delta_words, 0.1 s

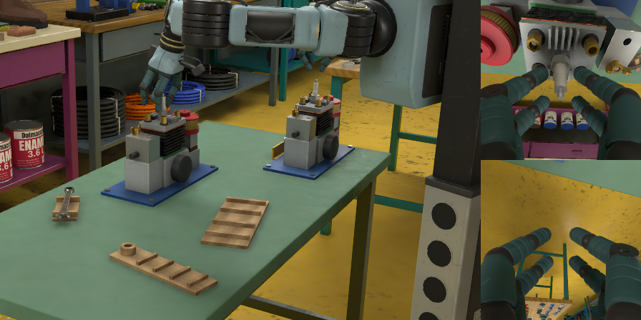R 233 429 2149, 7 96 29, -97 0 23, 19, tips 19 -18 131, 19 17 131, -19 17 131, -19 -17 131. L -181 448 1742, -26 96 11, -38 0 -92, 26, tips 19 21 131, 19 -21 131, -19 -21 131, -19 21 131. Base. Camera 648, 1 32 95, 100 -3 0

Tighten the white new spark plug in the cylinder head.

R right 0 close 1t500500500i500499500m500500500r500500500 L left 1 up 1 near 3 ccw 14 open 1i500500499m500500500r500500500 B500500500
